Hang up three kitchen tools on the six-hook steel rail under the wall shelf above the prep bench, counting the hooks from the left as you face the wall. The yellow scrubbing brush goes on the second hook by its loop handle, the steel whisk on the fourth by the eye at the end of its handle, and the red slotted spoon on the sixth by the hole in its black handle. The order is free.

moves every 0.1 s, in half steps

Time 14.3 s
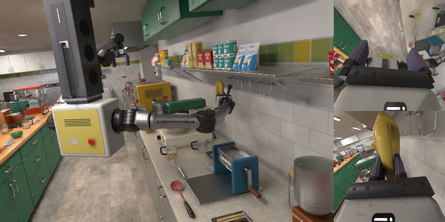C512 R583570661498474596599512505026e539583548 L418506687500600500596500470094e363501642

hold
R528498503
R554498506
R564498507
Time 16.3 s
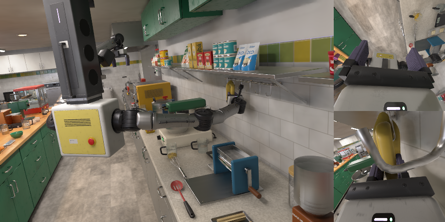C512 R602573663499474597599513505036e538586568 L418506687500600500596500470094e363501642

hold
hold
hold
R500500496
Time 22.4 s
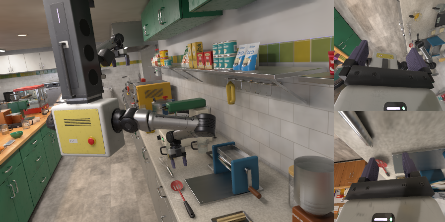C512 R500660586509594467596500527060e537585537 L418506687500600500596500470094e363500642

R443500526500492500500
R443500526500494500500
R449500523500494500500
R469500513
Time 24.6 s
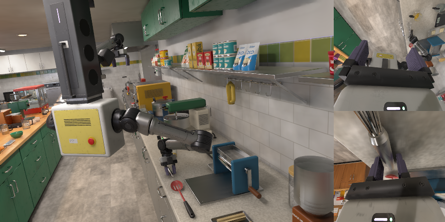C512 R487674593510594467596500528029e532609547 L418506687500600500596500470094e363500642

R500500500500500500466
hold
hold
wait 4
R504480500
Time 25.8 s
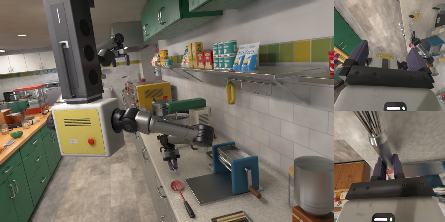C512 R494664593512595471595498532020e536598543 L418506687500600500596500470094e363500642

R588434505513482491500
R590430505515482492500
R588426509517482490500
R583422513517480488500
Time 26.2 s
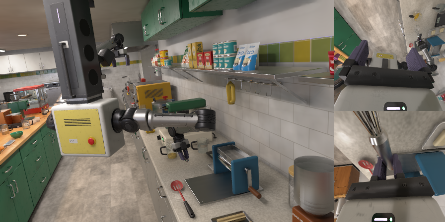C512 R513650594522596483589488544020e537576534 L418506687500600500596500470094e363500642

R581420516517480488500
R579418518520482486500
R576416520522482484500
R574416522520482482500
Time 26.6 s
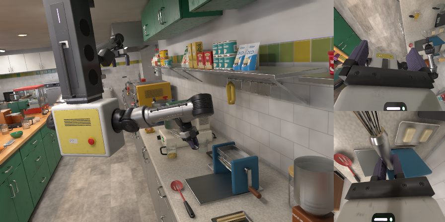C512 R529632598533595500580472553020e533556525 L418506687500600500596500470094e363500642

R574414524520482480500e472448461
R572412526522480480500
R570412525522480480500
R572412526520482478500
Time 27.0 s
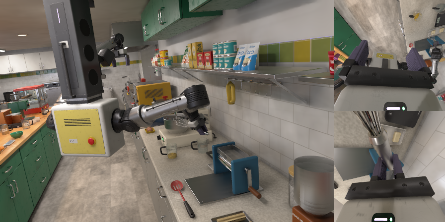C512 R545614603544588520567453558020e527545517 L418506687500600500596500470094e363500642

R572410526523482476500
R572412526523482474500
R574412526521482474500
R574414526521482474500
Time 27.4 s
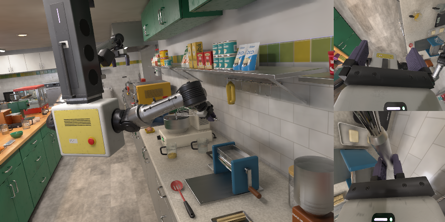C512 R560595609555574539549434557020e523541512 L418506687500600500596500470094e363500642

R576414524521484472500
R576416522521484472500
R578420522521484472500
R580424520521482472500e508520501
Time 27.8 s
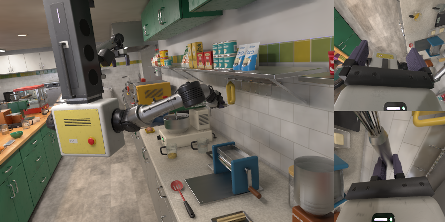C512 R577577614562555556527418551020e522542511 L418506687500600500596500470094e363500642

R581426516519484470500e512522505
R579432512517486472500e513518511
R573442512515488475500e514516516
R563452511512490479500e514512520
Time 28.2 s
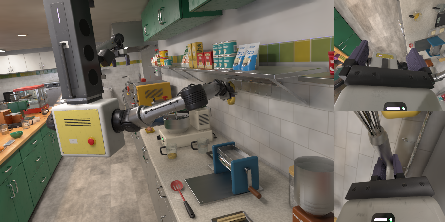C512 R593562617564534569504409542020e525545513 L418506687500600500596500470094e363500642

R554462508510492483500e512508517
R532478503507494489500e507504511
R512492501502498496500e504502504
hold
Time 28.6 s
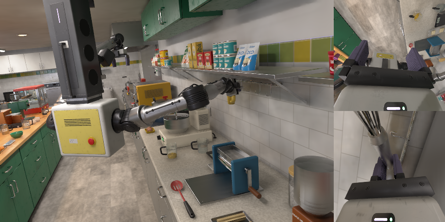C512 R601557617564525573494408538020e526546516 L418506687500600500596500470094e363500642

hold
hold
R504506502
R510510503
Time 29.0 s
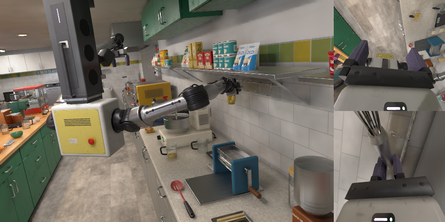C512 R601557618564526573494408538020e527546516 L418506687500600500596500470094e363500642

R512512503
R508510503500502498500
R504510502498502496500
R502510500498500496500
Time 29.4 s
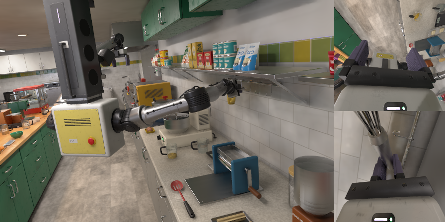C512 R603560618565525572493408538020e528549517 L418506687500600500596500470094e363500642

R502512500498500496500
R500512500498500496500
R500510500498500496500
R500510500499500494500
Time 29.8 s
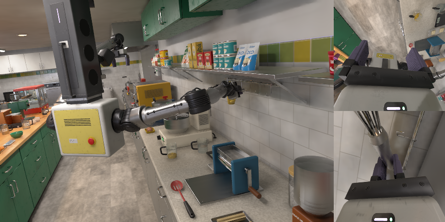C512 R603562618565524572490409539020e528551516 L418506687500600500596500470094e363500642

R502510500499502492500
R502510502497504492500
R502506502495506491500
R502504502495506489500
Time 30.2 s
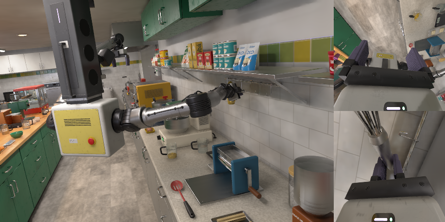C512 R604564618569521569485410542020e529555516 L418506687500600500596500470094e363500642

R502506502497506490500
R502506502497506490500
R504508502493508487500
R504508502492510485500
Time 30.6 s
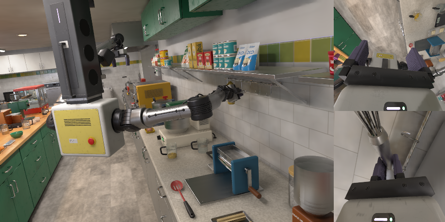C512 R604565619574517565480413546020e530559517 L418506687500600500596500470094e363500642

R506510503492512481500
R506510503492512479500
R508512503490512477500
R508510501490512477500
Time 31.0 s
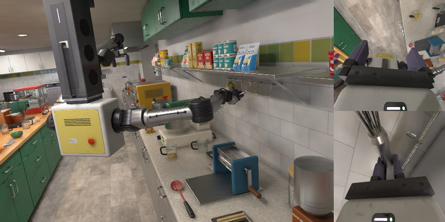C512 R606567619582509557472421554020e532562519 L418506687500600500596500470094e363500642

R508510501488506477500
R508510499486502476500
R508510499486500476500
R508510499486500476500
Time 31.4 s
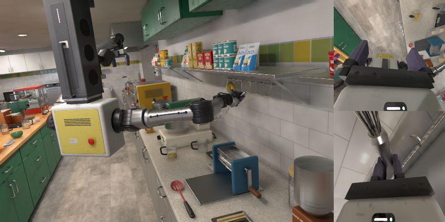C512 R607569619584499554460432561020e532564521 L418506687500600500596500470094e363500642

R510510497486500476500
R510510497486500478500
R510508497486500478500
R510508497486500478500
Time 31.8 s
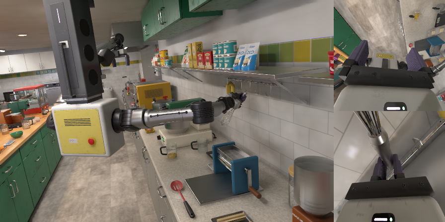C512 R609570618583488554449447567020e533565521 L418506687500600500596500470094e363500642

R510508497486498476500
R512508497488494477500
R512508497488494479500
R512506497488494479500
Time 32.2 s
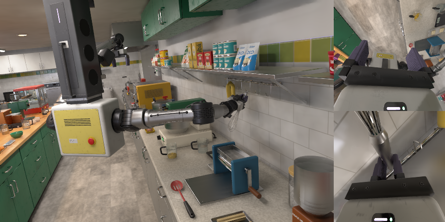C512 R611572617578478558438464570020e533566522 L418506687500600500596500470094e363500642

R512506497486494478500
R512506497486494478500
R512504497488494477500
R512504497488494477500
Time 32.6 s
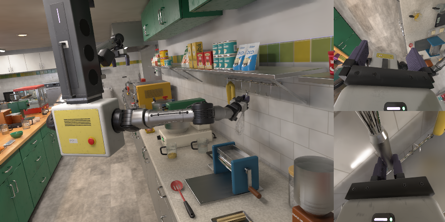C512 R613572617571470564430482569020e534567523 L418506687500600500596500470094e363500642

R512502497488494479500
R510502497490494481500
hold
hold
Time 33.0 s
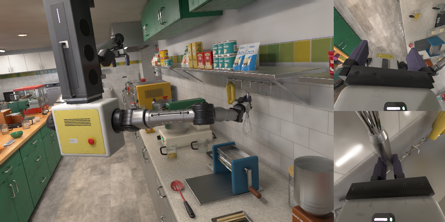C512 R615573616564466569426496567020e534568524 L418506687500600500596500470094e363500642

R500502500498500500500
hold
hold
R500502502500500500518
hold
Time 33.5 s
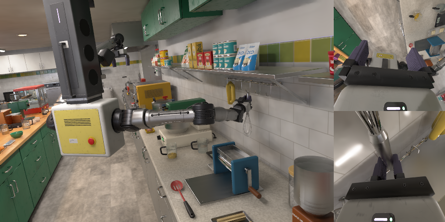C512 R616573616564466569426497567020e534568524 L418506687500600500596500470094e363500642

hold
hold
hold
R500498498
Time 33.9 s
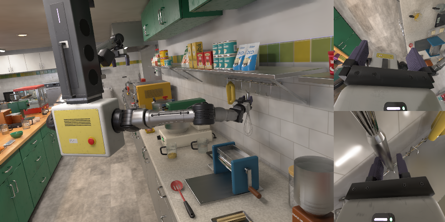C512 R615573616564466569426497567038e534568525 L418506687500600500596500470094e363500642

R498500496
R489506487
R478510476
R469514469e487486469
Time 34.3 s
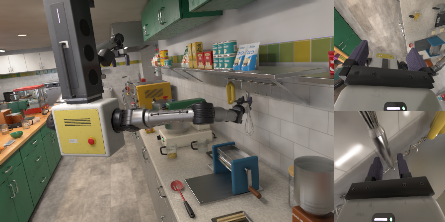C512 R613574614564466569426497567038e533566522 L418506687500600500596500470094e363500642

R461516466500500500510
R452516463
R446516462
R447512468
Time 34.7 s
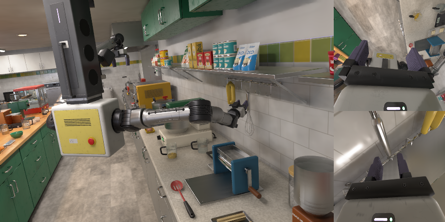C512 R603577606564466569426497567038e529562513 L418506687500600500596500470094e363500642

R454510475
R473506485
hold
hold
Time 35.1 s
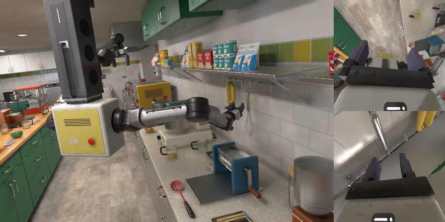C512 R597579602564466569426497567048e526559509 L418506687500600500596500470094e363500642

hold
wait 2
B502501499
B509505496
B519511493
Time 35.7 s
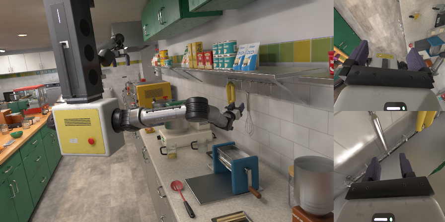C512 R597579603564466569426497567048e526559510 L418506689500600500595500470094e363500643

B529517490
B537523486
B545527483
B551531481
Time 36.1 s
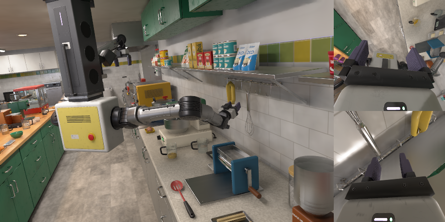C512 R594579613567466566429497570048e520559522 L419506706500600500594500466094e362500661

B554535480
B556537479
B556538479
B554538479
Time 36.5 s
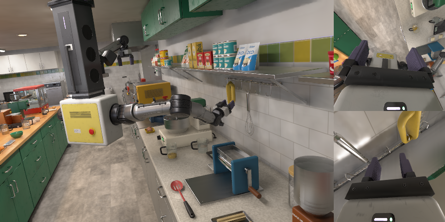C512 R589579628571466562434497575048e509559541 L420506732500600500592500460094e361500690

B550537480
B545534482
B539530485
B531525488
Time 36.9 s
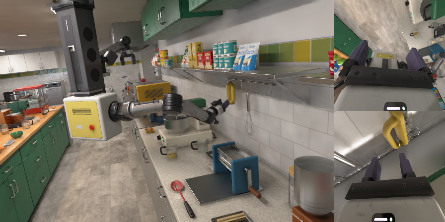C512 R584579640574466558438497578048e500559558 L421506752500600500589500455094e360500714

B522518491
B513511494
hold
hold
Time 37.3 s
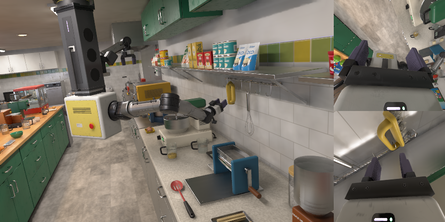C512 R582579643575466557439497579048e496559564 L421506757500600500589500454094e359500723

hold
hold
hold
R498502498498500500500
R484520484490500497500
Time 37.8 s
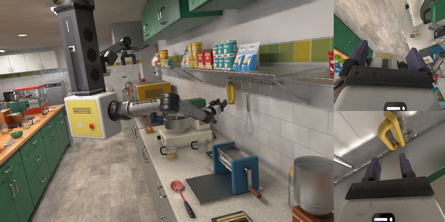C512 R582579643575466557439497579048e496559564 L421506757500600500589500454094e359500723

R467540468483500492500
R452554455473500491500
R445562448469500493500
R440566441466500494500
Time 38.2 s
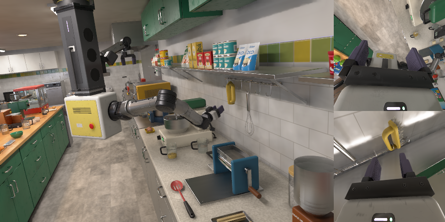C512 R573589634573473562439514578048e492553560 L421506757500600500589500454094e359500723

R436566439464502496500
R436562437464502498500
R436562437464502502500
R436560435463500504500
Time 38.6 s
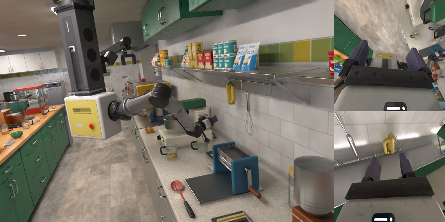C512 R560603621574489566440535572048e485545557 L421506757500600500589500454094e359500723

R437560433463500506500
R440556435463502508500
R440556435463502510500e478468498
R442554436465502512500
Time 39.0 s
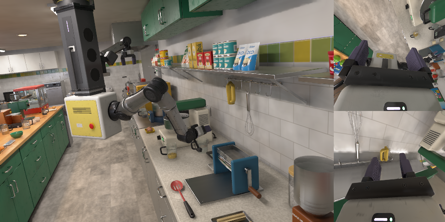C512 R546615606575511565439550561048e480537556 L421506757500600500589500454094e359500723

R442552436466502515500
R446548438466502515500
R446548438464500514500
R448546438466500515500
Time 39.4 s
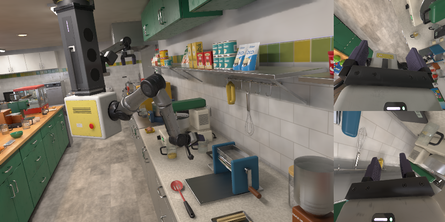C512 R534626593573535559434557548048e478531558 L421506757500600500589500454094e359500723

R450544439466500517500
R452544441466500519500
R454542441468500519500
R456542441468498519500
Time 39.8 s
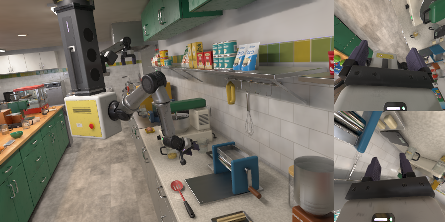C512 R524635580567557547426559534048e480528562 L421506757500600500589500454094e359500723

R458540443468498519500
R460538444468498519500
R461534446468498521500
R463534446468496521500
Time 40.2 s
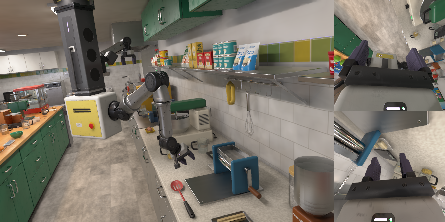C512 R515643568557575533418554519048e484528566 L421506757500600500589500454094e359500723

R465534446470496521500
R467532446470496521500
R469530449470496521500
R471528451470494521500
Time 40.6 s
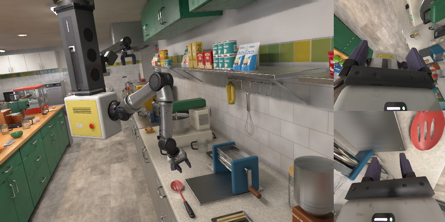C512 R508650557544588516410543505048e489530570 L421506757500600500589500454094e359500723

R473528451469494523500
R477526451471494523500
R478526456472492521500
R480524456472492521500
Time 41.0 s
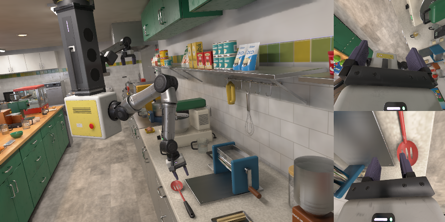C512 R503656546528596498404528493048e495534574 L421506757500600500589500454094e359500723

R480522456471490523500
R484520458471490523500
R488520461474490521500
R491518467476492520500
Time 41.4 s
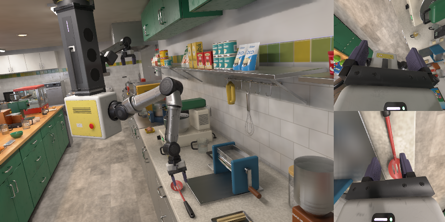C512 R499660538513597480402509482048e502541579 L421506757500600500589500454094e359500723

R493514471480492516500
R496506483489496509500
hold
hold
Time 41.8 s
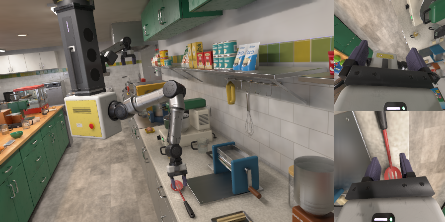C512 R498662534506596472402500478048e505545582 L421506757500600500589500454094e359500723

R500500500
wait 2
R505512488490500499474
R511524475480500496500
R509534469475500493500
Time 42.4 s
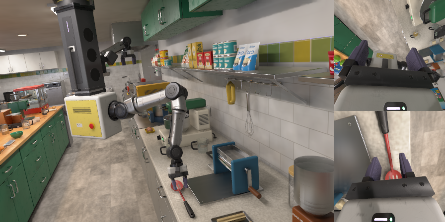C512 R499665531508593465402500478041e508550585 L421506757500600500589500454094e359500723

R507534469477500494500
R504536478484500496500
R503536488
R500522496498500500500
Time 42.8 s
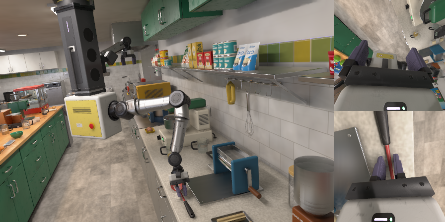C512 R500672526510588455402500478022e511561586 L421506757500600500589500454094e359500723

R500508498
hold
R500500500500500500478
hold
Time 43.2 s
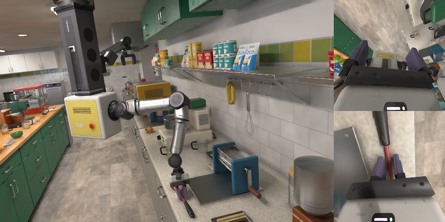C512 R500673526510588454402500478022e511562586 L421506757500600500589500454094e359500723

hold
hold
hold
hold
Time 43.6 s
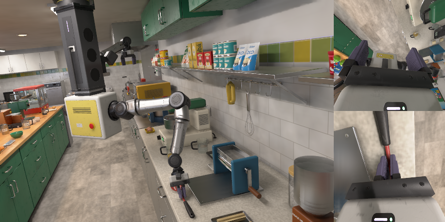C512 R500673526510588454402500478008e511562586 L421506757500600500589500454094e359500723

hold
hold
R500482500
R502462500500496498500
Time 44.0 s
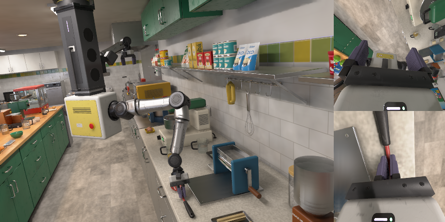C512 R500672526510588454402500478008e511561586 L421506757500600500589500454094e359500723

R514450501499488492500
R522448502497480488500
R530444501494474483500
R532440499494470481500
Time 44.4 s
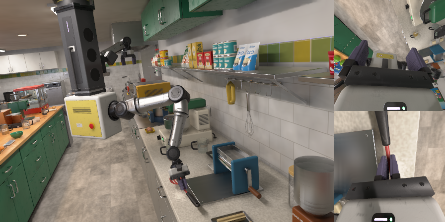C512 R504661526524586455407507465008e511554590 L421506757500600500589500454094e359500723

R536438502494470481500
R538436502492470481500
R542434502492468481500
R542434500492468483500
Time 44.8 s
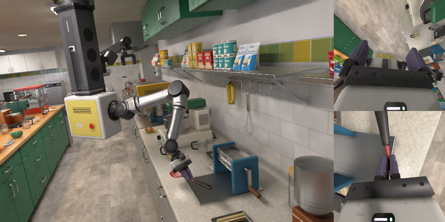C512 R512647527545579458419517444008e511547594 L421506757500600500589500454094e359500723

R546432501492468483500
R548430501490468483500e493470511
R552428503490468485500
R556426504487468487500
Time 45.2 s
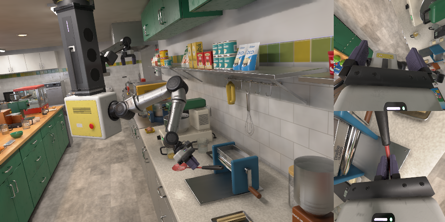C512 R523632527563570466437521425008e510541597 L421506757500600500589500454094e359500723

R558424504487468487500
R562422504487468489500
R566420507487468491500
R567416509487466491500
